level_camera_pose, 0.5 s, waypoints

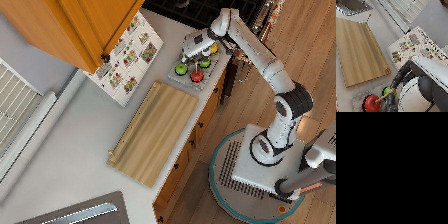R 24 1302 728, 0 100 -1, -99 -1 -16, 0, tips 24 51 154, 26 79 156, 9 64 89, -14 61 79, -31 59 72. Base. Camera 1460, -8 93 35, 100 8 0
R506826432500600499401499484000t500500500i500500500m500500500r500500500l500500500 B500500500

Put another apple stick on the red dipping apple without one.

R507830432499600499401499484000t502510495i502490495l501500501
